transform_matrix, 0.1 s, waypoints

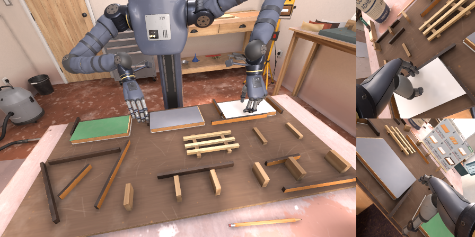R 468 -47 63, 3 -4 -100, 85 52 1, 96, tips 14 -27 114, 21 121 114, 4 122 116, -12 122 111, -28 117 92. L 415 410 65, -31 -7 -95, -92 -24 32, 39, tips 15 -20 125, 24 -73 126, 6 -74 125, -10 -40 66, -21 -39 59. Base. Camera 1029 207 482, -77 -12 -63, -11 99 -6
right matrix: -0.523 0.852 0.029 0.468 0.851 0.524 -0.037 -0.047 -0.047 0.005 -0.999 0.063; gripper: 0.096; thumb: 0.014 -0.027 0.114; index: 0.021 0.121 0.114; middle: 0.004 0.122 0.116; ring: -0.012 0.122 0.111; little: -0.028 0.117 0.092
left matrix: 0.250 -0.918 -0.307 0.415 -0.968 -0.239 -0.075 0.410 -0.005 0.316 -0.949 0.065; gripper: 0.039; thumb: 0.015 -0.020 0.125; index: 0.024 -0.073 0.126; middle: 0.006 -0.074 0.125; ring: -0.010 -0.040 0.066; little: -0.021 -0.039 0.059
base: 0.000 0.000 0.000

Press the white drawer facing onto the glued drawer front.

right matrix: -0.530 0.847 0.030 0.468 0.847 0.531 -0.029 -0.046 -0.041 0.010 -0.999 0.064; thumb: 0.014 -0.028 0.114; index: 0.021 0.119 0.115; middle: 0.004 0.121 0.116; ring: -0.012 0.122 0.112; little: -0.029 0.118 0.091
left matrix: 0.251 -0.953 -0.170 0.390 -0.968 -0.247 -0.044 0.418 0.000 0.175 -0.984 0.061; index: 0.024 -0.074 0.125; little: -0.021 -0.038 0.058
